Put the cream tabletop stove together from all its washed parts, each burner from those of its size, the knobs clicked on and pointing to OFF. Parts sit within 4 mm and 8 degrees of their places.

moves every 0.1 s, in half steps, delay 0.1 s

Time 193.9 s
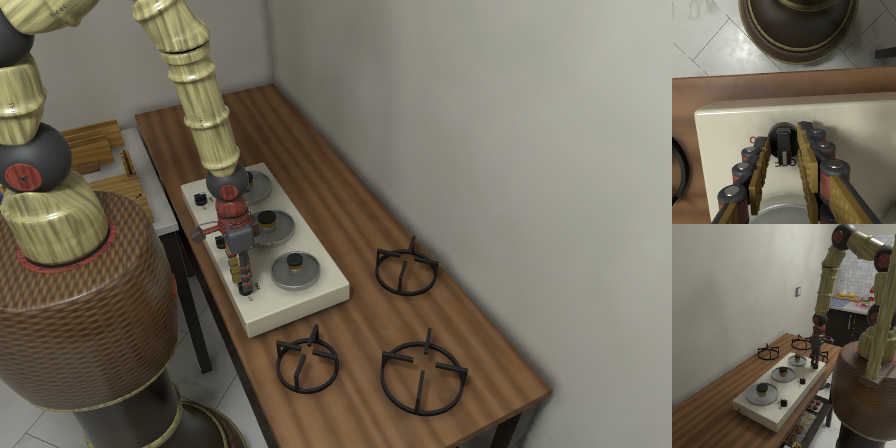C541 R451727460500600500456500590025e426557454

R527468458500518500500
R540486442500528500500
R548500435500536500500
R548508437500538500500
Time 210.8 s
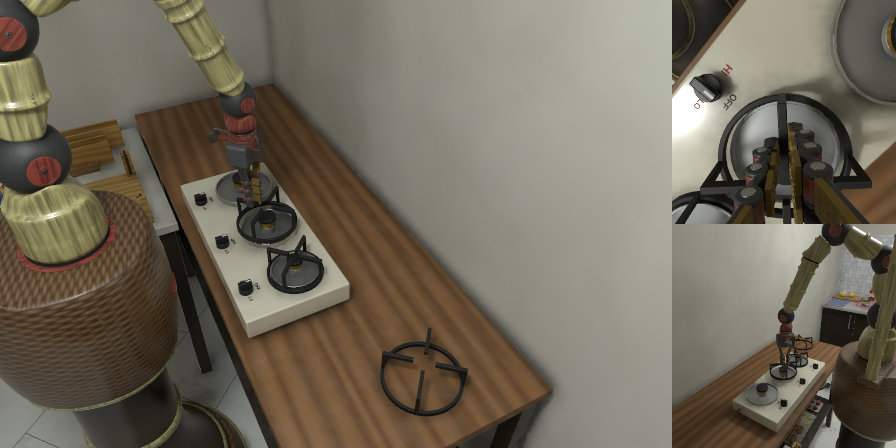C541 R449714516500600500531500595007e413553481

hold
R499496497499500497500
hold
hold
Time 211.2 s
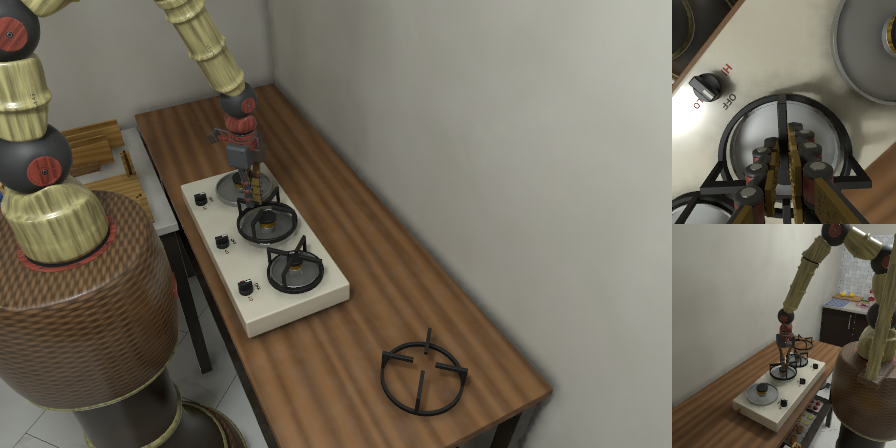C541 R449714516500600500531500595007e413553481

hold
R499500497500500500500
R499504497
R497506496500500500500
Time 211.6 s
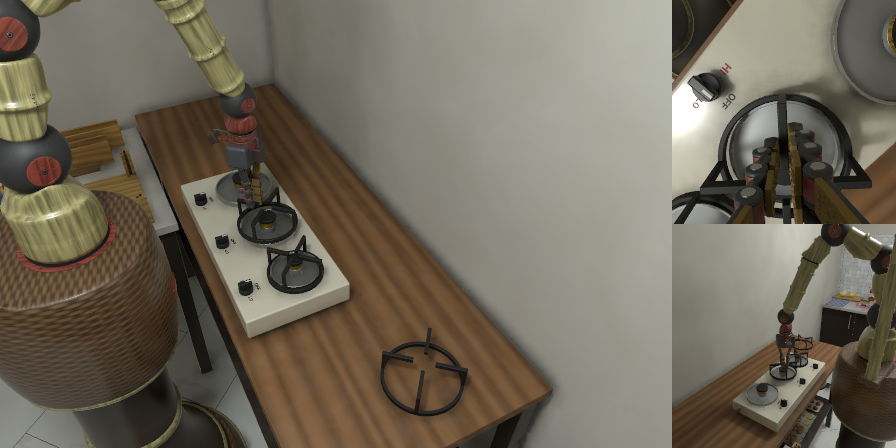C541 R449715516500600500531500595007e413553482

R497504496
R497504496
R499504497
R499504497
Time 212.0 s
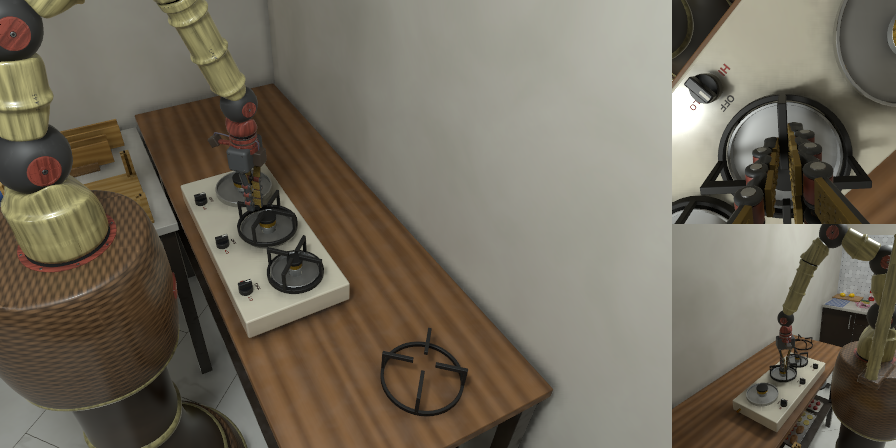C541 R449717516500600500531500595007e414554483

R499504497
R499504497
R499506497
R499506497
